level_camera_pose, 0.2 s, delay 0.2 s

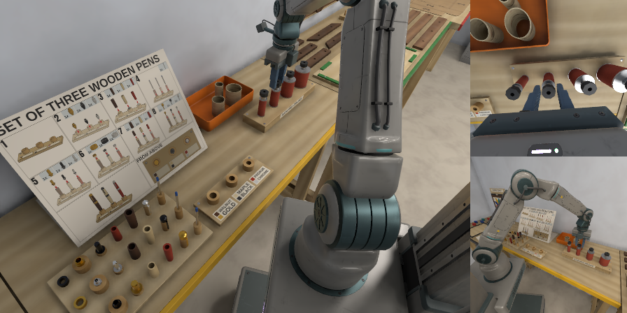R 159 514 811, 0 100 1, 62 0 78, 33. Base. Camera 1495, 4 73 68, 100 -5 0
R540628453500600501562500578033 B500500500

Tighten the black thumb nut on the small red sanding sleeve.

R540629453500600500468500595033
